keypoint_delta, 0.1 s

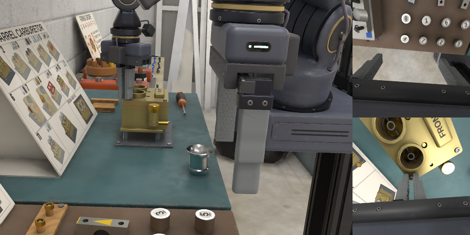R -110 225 901, 0 100 0, 89 0 -46, 8. L 62 139 351, 0 100 0, -3 0 100, 110. Base. Camera 1128, 1 30 96, 100 -5 0

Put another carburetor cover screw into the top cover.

R501502500512499503486499495 L500500500 B500500500
